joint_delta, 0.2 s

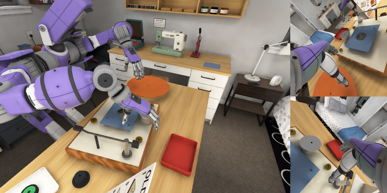R joints 135 54 -91 87 85 -65 21, 629 -253 1022, 0 0 -100, 97 26 0, 96, tips 15 -12 123, 21 106 124, 4 106 126, -12 106 121. L joints 143 50 -91 119 88 -67 39, 486 80 1052, 0 0 -100, -82 57 0, 96, tips 15 12 123, 21 -106 124, 4 -106 126, -13 -107 122. Torso joints 355. Base. Camera 741 -649 1423, -19 80 -56, 97 25 3

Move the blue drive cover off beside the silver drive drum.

R503503499510491490547486t500514501i500487501m500491499r500489500 L500489498495494491551485t500485502i500514502m500509500r500509500 B500500500
